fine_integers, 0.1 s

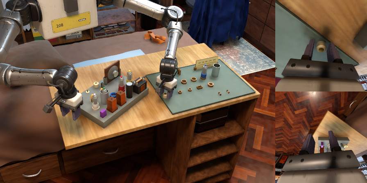R 579 -236 979, 0 0 -100, -87 -49 0, 42. L 517 299 807, 0 0 -100, -95 -30 0, 41. Base. Camera 1488 -525 1829, -65 43 -62, 55 84 1
57872,-23569,97885,27141,-15791,11,4232,51749,29926,80697,-25366,18524,-26,4054,0,0,0

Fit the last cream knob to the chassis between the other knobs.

57889,-23576,97894,27142,-15792,14,4232,51771,29935,80702,-25355,18530,-37,54,1,-1,0
